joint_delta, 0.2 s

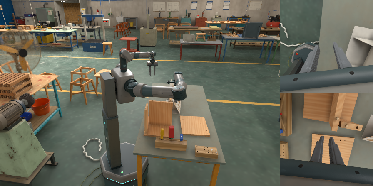R joints 110 59 -98 125 -77 91 96, 476 -298 332, 0 0 -100, 51 86 0, 16. L joints 107 64 -96 104 -81 97 115, 557 419 347, 0 0 -100, 96 -26 0, 42. Torso joints 745. Base. Camera -446 -1708 1220, 33 84 -44, 93 -37 -1

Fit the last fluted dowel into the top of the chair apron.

R476565475471453491406500 L499501500501499499500500 B500500500
